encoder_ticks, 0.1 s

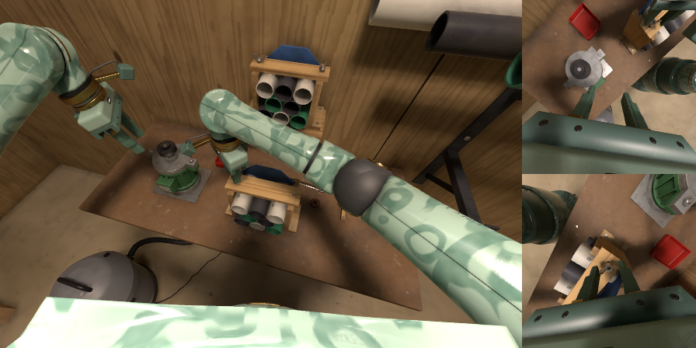R joints 63 -12 -66 63 92 -125 -18, 451 99 196, 1 0 -100, 80 59 0, 34. L joints 48 53 -29 105 124 -129 13, 458 315 303, 9 -24 -97, -93 -37 0, 47. Torso joints 416. Base. Head 3 54. Camera 114 4 664, 59 3 -81, 5 -100 0
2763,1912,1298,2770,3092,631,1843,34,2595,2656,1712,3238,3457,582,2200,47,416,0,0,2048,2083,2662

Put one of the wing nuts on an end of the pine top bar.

2757,1913,1296,2772,3085,638,1839,0,2595,2656,1712,3238,3457,582,2200,47,416,0,0,2048,2085,2663
